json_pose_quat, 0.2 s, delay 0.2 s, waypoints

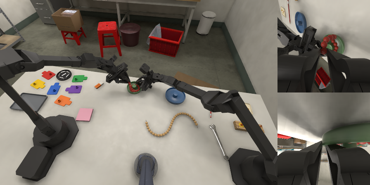R 475 134 19, 23 81 -54, -96 26 -2, 5. L 401 169 98, 21 -63 -75, -18 73 -66, 12. Camera -87 14 660, 59 11 -80, 19 -98 0
{"right": {"position": [0.475, 0.134, 0.019], "rotation": [0.385, -0.537, 0.695, 0.283], "gripper": 0.005}, "left": {"position": [0.401, 0.169, 0.098], "rotation": [0.067, -0.124, 0.927, -0.346], "gripper": 0.012}}

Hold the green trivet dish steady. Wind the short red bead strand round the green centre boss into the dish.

{"right": {"position": [0.474, 0.133, 0.020], "rotation": [0.383, -0.534, 0.698, 0.283], "gripper": 0.000}, "left": {"position": [0.402, 0.172, 0.096], "rotation": [0.068, -0.112, 0.931, -0.341], "gripper": 0.002}}
